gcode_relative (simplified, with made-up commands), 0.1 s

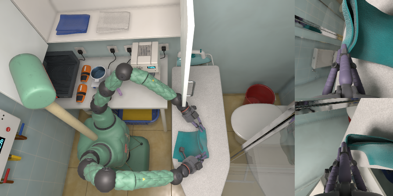R 707 -129 1075, 68 55 -49, -8 -61 -79, 9. L 704 26 1061, 61 -58 -54, -79 -51 -33, 10. Camera 543 -349 2297, -13 43 -89, 99 5 -12

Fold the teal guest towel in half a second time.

T1 G91 G1 X-0.5 Y0.4 Z-1.4 A-0.7 B1.3 C-3.2 S0.6
T2 G91 G1 X0.0 Y0.0 Z0.0 A0.0 B0.0 C0.0 S0.0
